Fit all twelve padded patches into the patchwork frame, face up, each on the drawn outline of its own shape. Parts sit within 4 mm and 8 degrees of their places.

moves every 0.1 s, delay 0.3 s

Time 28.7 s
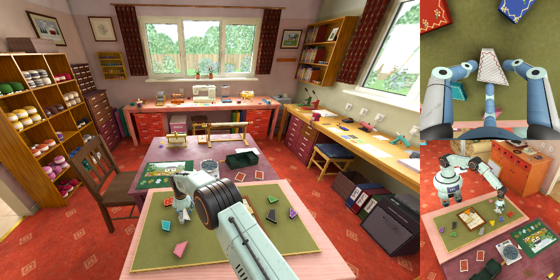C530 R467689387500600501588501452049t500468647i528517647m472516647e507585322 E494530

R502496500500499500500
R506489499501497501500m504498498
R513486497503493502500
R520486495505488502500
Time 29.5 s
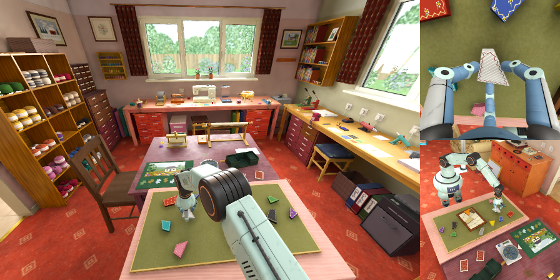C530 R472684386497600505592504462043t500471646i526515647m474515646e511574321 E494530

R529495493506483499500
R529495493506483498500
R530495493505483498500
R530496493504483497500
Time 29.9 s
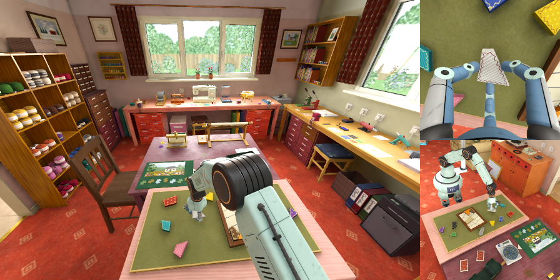C530 R486681382492599515599509491043t500471646i526515647m474515646e519561317 E494530

R530497493504483496500
R530496494503482495500
R530496493502482495500
R531497493502483495500
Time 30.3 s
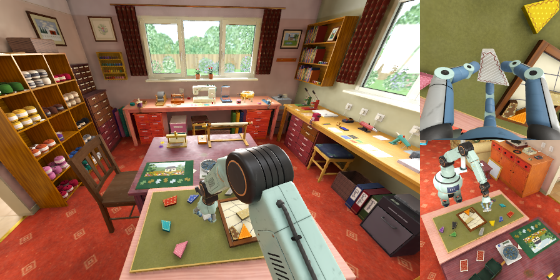C530 R499679379491597521598505517043t500471646i526515647m474515646e526553315 E494530

R531498494502482494500
R530498493501482494500
R529498493501483495500
R531498493501483494500
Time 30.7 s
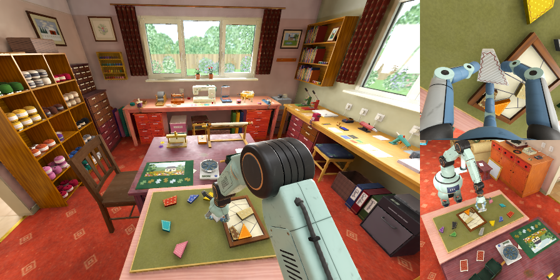C530 R513677376493597523590497543043t500471646i526515647m474515646e533548313 E494530

R531499494500483494500
R530499494499482494500
R530499494498482494500
R530500493497483494500
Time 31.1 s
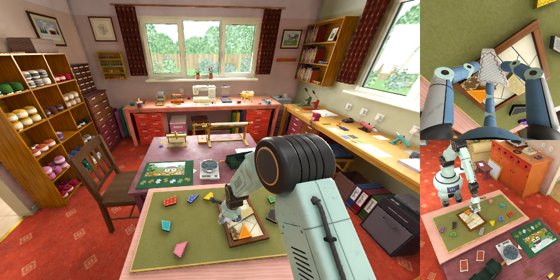C530 R526677373495597523575488565043t500471646i526515647m474515646e539544312 E494530

R529500494496483495500
R529501495495483496500
R529501495494483496500
R529502494493483496500
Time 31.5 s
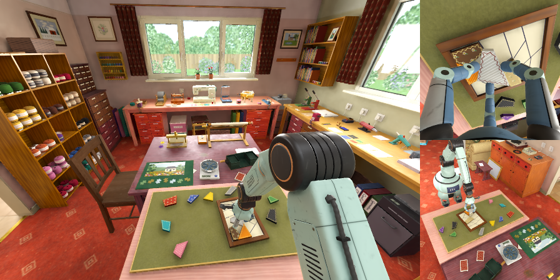C530 R539676370498598519554485583043t500471646i526515647m474515646e546543312 E494530

R528504494493483497500
R527505495493483498500
R523508495493486499500
R516512497495491499500
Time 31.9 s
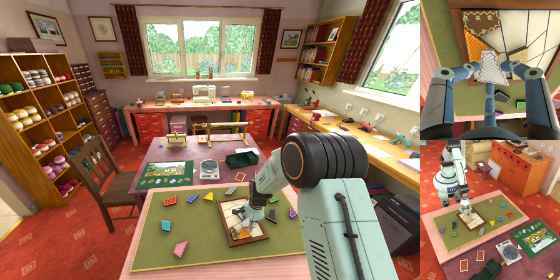C530 R552677368499600509530491595043t500471646i526515647m474515646e552543313 E494530

R508512498497495499500
R503508500499498500500
hold
R500501500
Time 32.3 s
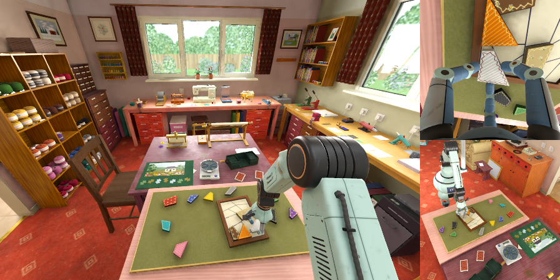C530 R561681366500600501512499599043t500471646i526515647m474515646e557547316 E494530

hold
hold
R499502499501500501500
R499504499
R500506500501500501500
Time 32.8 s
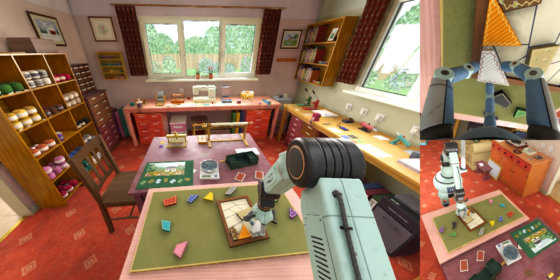C530 R561683366500600500511500599043t500471646i526515647m474515646e558549317 E494530

R500507500
R500508499
R500508499
hold
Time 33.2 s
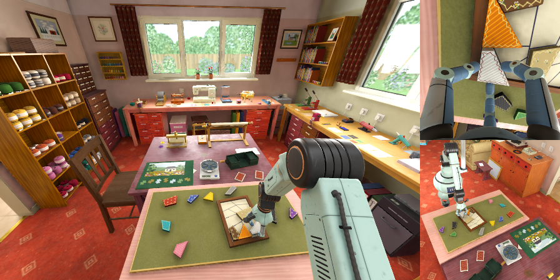C530 R561685366498600501511499599043t500471646i526515647m474515646e558549318 E494530

R500501500
hold
hold
Rt500501500i498499499m502499500
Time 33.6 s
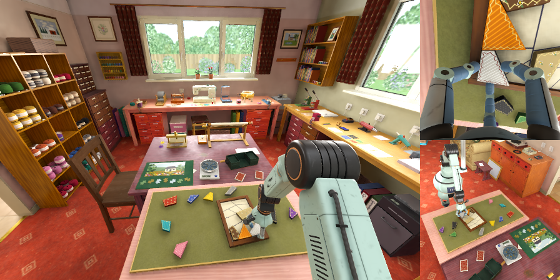C530 R561687365498600502511499599043t500471646i526515647m474515646e558551319 E494530

Rt500499500i499500500m501500500
Rt500498500i502501500m498501500
Rt500496500i504502500m496502500
Rt500494500i506503500m494503500
Ri504502500m495503500
Rm496503500
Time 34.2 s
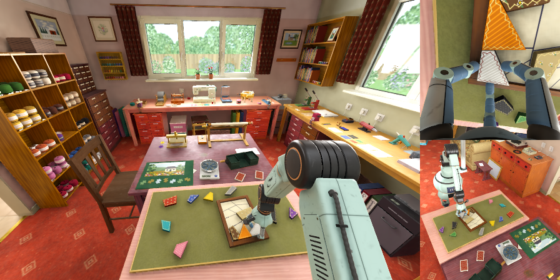C530 R561687365498600502511499599045t500469647i527516647m474515646e558551319 E494530

hold
R500496502
R498490505500501500500
R494486515500502500500m501500500
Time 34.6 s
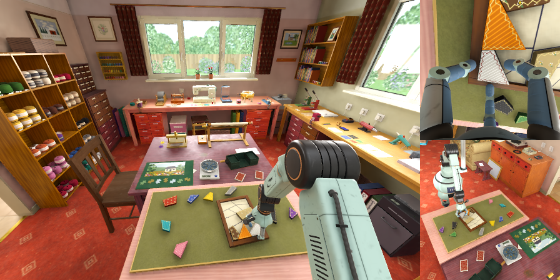C530 R561687365498600502511499599057t500464647i531518647m468518646e558551319 E494530

R488486528501504500500
R483490538501505500500m501499500
R481493543501505500500
R481496545502506500500
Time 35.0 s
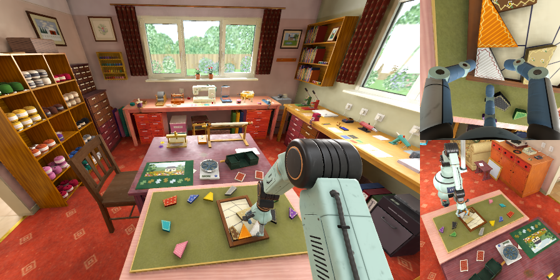C530 R560684367498600502512499599058t500463647i532518647m467519646e557550318 E494530

R481498546502506500500
R481501544502506500500
R481502545502506501500
R480504546502505501500
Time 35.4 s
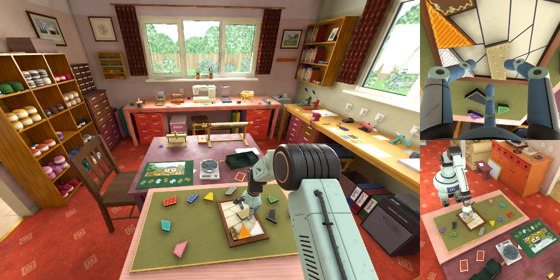C530 R552680387499600503521497598057t500463647i532518647m468518646e553557323 E494530

R481506544502505500500
R482509543502506500500
R483511542502505500500
R486514534502504501500
